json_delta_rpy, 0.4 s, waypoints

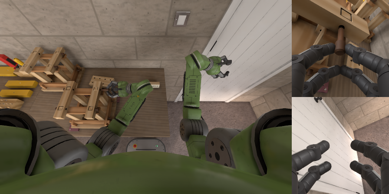R 513 -442 349, 22 -88 -43, -87 3 -50, 30, tips 18 -23 147, 18 23 146, -18 23 147, -18 -23 146. L 446 227 229, 22 87 -44, 86 3 50, 10, tips 18 12 146, 18 -14 146, -18 -5 143, -18 6 143. Base. Head 0 63. Camera 96 -1 815, 45 0 -89, 0 -100 0

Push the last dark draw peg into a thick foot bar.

{"right": {"position": {"x": -0.2, "y": -0.2, "z": 0.0}, "rotation": {"roll": 0.3, "pitch": -0.1, "yaw": -0.2}, "thumb": {"thumb_x": 0.0, "thumb_y": 0.4, "thumb_z": 0.6}, "index": {"index_x": 0.0, "index_y": -0.1, "index_z": 0.1}, "middle": {"middle_x": 0.0, "middle_y": -0.3, "middle_z": -0.3}, "ring": {"ring_x": 0.0, "ring_y": 0.6, "ring_z": 0.0}}, "left": {"position": {"x": 0.3, "y": 6.7, "z": -0.1}, "rotation": {"roll": 0.0, "pitch": -0.1, "yaw": -0.5}, "grip": 0.00, "thumb": {"thumb_x": 0.1, "thumb_y": -11.9, "thumb_z": -5.4}, "index": {"index_x": 0.0, "index_y": 18.7, "index_z": -7.9}, "middle": {"middle_x": 0.0, "middle_y": 10.8, "middle_z": -5.1}, "ring": {"ring_x": 0.0, "ring_y": -10.6, "ring_z": -4.9}}, "base": {"forward": 0.0, "left": -0.1, "turn_left": 0.0}}
